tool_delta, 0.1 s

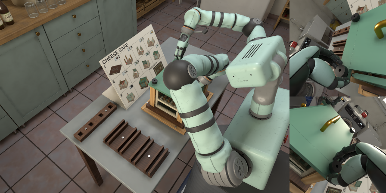R 188 708 895, -1 100 0, -62 0 -78, 31, tips 12 18 104, 21 61 105, 5 62 105. L 181 704 606, 1 100 0, 98 -1 19, 31, tips 13 -19 104, 20 -62 105, 5 -62 105. Base. Camera 917, 0 76 65, 100 0 0

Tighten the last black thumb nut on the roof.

R498501499501500443503t500498500i500501500m500501500 L501499500500499445503t500501500i500498500m500499500 B500500500
